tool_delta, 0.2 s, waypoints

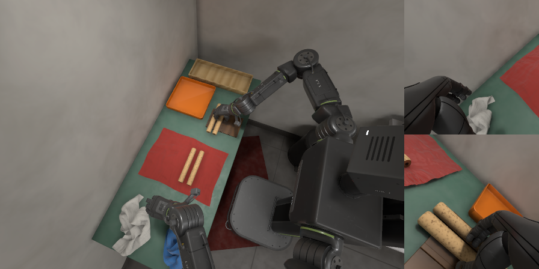R 95 944 490, 0 100 0, -93 1 36, 31, tips 13 18 105, 18 61 105, 3 61 106, -11 61 102, -23 62 92. L -130 732 47, -1 100 0, 93 1 -36, 81, tips 13 10 103, 18 -89 104, 3 -90 105, -11 -90 102, -24 -88 86. Base. Camera 1783, 0 92 39, 100 1 0

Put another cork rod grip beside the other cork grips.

R500500501500500500499t500500500i500500500m500500500r500500500l500500500 L500500500 B500500500
